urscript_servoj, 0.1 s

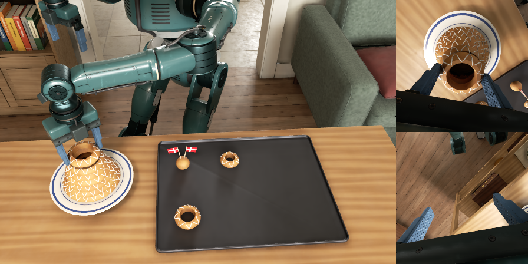R joints 98 46 -74 129 -72 103 -95, 317 -152 240, 0 0 -100, 0 100 0, 110. L joints 98 21 -98 64 -82 88 -68, 581 136 164, 1 0 -100, -94 34 -1, 76. Torso joints 363. Base. Camera 904 663 802, -59 -36 -72, -52 86 0
servoj([1.7064, 0.8109, -1.2945, 2.2503, -1.2559, 1.7976, -1.6528]) # right
rq_move(0) # right
servoj([1.7083, 0.3698, -1.7099, 1.1161, -1.4231, 1.5437, -1.1796]) # left
rq_move(79) # left
set_torso([0.363])
set_base([0.000, 0.000, 0.0000])

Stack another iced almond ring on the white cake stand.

servoj([1.6969, 0.3692, -1.7134, 1.1182, -1.4292, 1.5321, -1.1770]) # left
rq_move(90) # left
